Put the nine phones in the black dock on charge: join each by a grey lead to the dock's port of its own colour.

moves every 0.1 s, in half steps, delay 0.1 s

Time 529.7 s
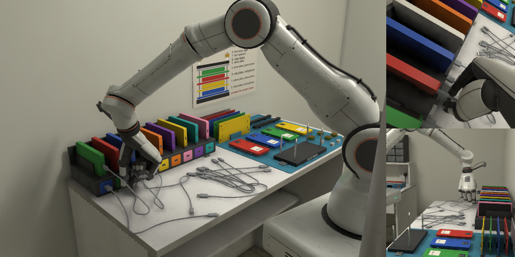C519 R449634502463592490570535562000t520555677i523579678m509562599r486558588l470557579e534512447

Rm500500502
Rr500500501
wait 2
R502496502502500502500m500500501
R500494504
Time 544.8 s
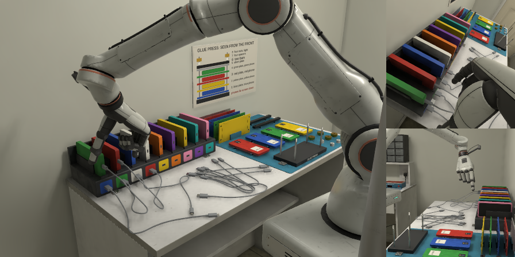C519 R445606493468595505567518572084t522494677i521636678m509562605r486557594l469556585e538504436

R521484488514454497500t499512500i500488500
R521486488514454497500t500512500i500488500
R521490486514454497500t500512500i500488500
R523490486514454495500t500511500i500488495
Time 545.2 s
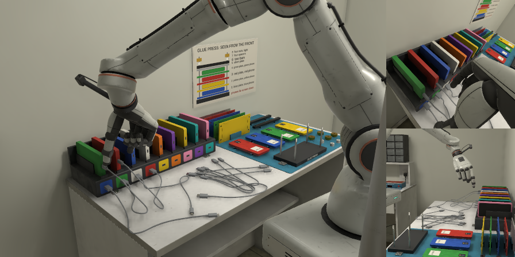C519 R448603490469595504538509592059t521511677i521620678m509562605r486557594l469556585e548496432

R525492488512454495500t500509498i500488488
R525496488512454497500t501509492i502488480
R527498488512454497500t501510484i502490484
R529498488512454495500i502490492
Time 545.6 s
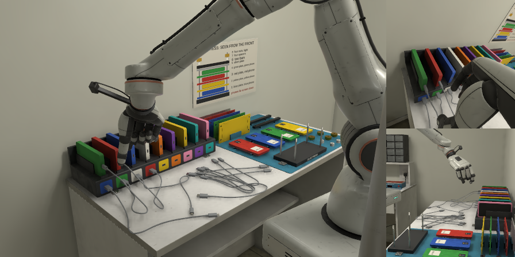C519 R453603487471596503503498600037t522524672i523602661m509562605r486557594l469556585e559490429

R529500488510454495500t500503491i501490498
R529504486510454495500t501506492i501489500
R533506487508454495500t502511494i501495500
R533506485508454495500t502510496i501496500
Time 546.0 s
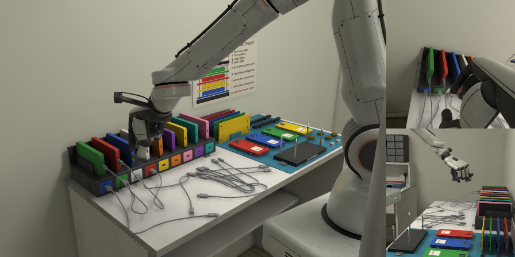C519 R459604484475597501468490594022t523533657i525590657m509562605r486557594l469556585e570486428

R535508485506454496500t501508499i500498500
R539514483504452496500t500503500
R543516483502452494500t500502500
R543516483502454496500t500503500
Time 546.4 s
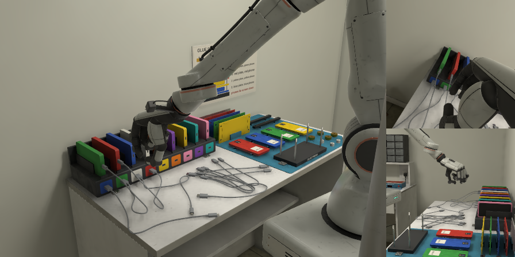C519 R467606481479598498436488576012t524542655i525588657m509562605r486557594l469556585e578484427

R543520483502452496500t500499500
R544524481502452496500t501503499i501496498m500500499r500500499l501500499
R542526481500452496500t500502500i500500499m499500500r500501500l501500500
R541524483502452494500i500501500
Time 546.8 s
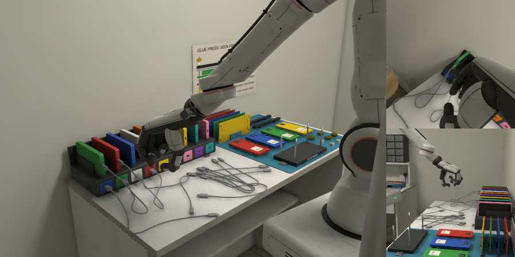C519 R476611476484599494413489547009t525544654i525586656m509562605r486557593l470556584e583484427

R537524487502454494500m500500501r500500501
R535524487504452494500
R533524489504452494500
R531522488504452494500
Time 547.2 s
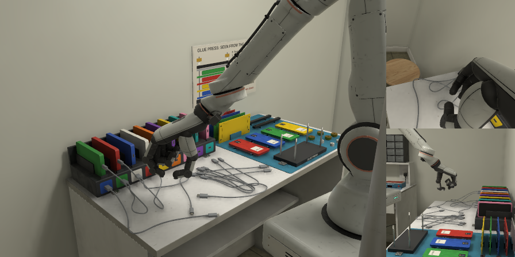C519 R484616473491599494401491513008t524545655i525588656m509562605r486557594l470556585e582484430

R531522488504452494500
R527518490502454494500
R527520490503452492500
R525520490502452494500
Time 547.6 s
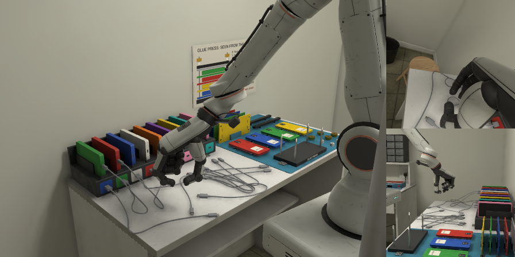C519 R491621470497600495403496477008t524545655i525588656m509562605r486557594l470556585e578486435

R525520490502452494500
R525518492502452494500
R523518492500452494500
R521518492498452496500
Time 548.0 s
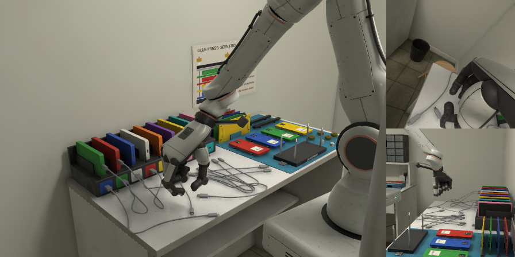C519 R497625468502600498418501443008t524545655i525588656m509562606r486557594l470556585e572488441

R519516491498452496500
R519516491498452496500
R517514491498452496500
R515514493496452496500
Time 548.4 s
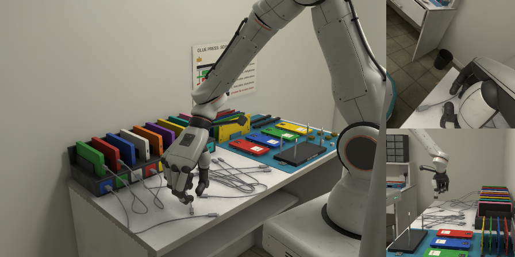C519 R501629466506600499444502417008t524545655i525588656m509562606r486557594l470556585e566492447

R513512493496452498500
R510512495494452498500
R508510495494452498500
R506512496494452498500
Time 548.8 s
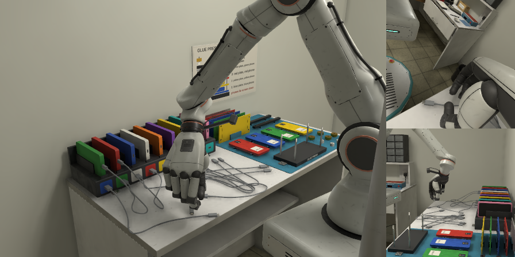C519 R504632465508600498478500402008t524545655i525588656m509562606r486557594l470556585e558496451

R506510498494460498500
R504508498496470496500
R504504498498482498500
hold
